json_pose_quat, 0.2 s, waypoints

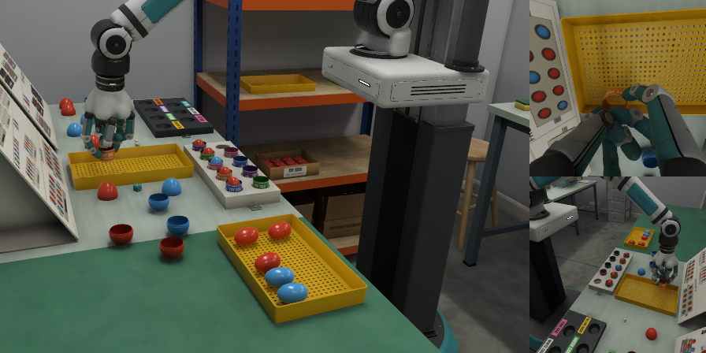R 738 24 75, 7 -11 -99, -60 79 -13, 20, tips 0 29 98, 23 -6 147, 5 -12 114, -6 -11 115, -23 -7 147. Camera 815 1249 527, -32 -86 -39, -94 33 5
{"arm": {"position": [0.738, 0.024, 0.075], "rotation": [0.016, -0.320, 0.945, -0.062], "gripper": 0.020, "thumb": [0.000, 0.029, 0.098], "index": [0.023, -0.006, 0.147], "middle": [0.005, -0.012, 0.114], "ring": [-0.006, -0.011, 0.115], "little": [-0.023, -0.007, 0.147]}}

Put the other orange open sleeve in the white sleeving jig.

{"arm": {"position": [0.694, 0.012, 0.085], "rotation": [0.003, -0.258, 0.963, -0.074], "gripper": 0.022, "thumb": [0.000, 0.028, 0.100], "index": [0.007, -0.006, 0.140], "middle": [-0.008, -0.013, 0.102], "ring": [0.008, -0.013, 0.103], "little": [-0.007, -0.006, 0.140]}}
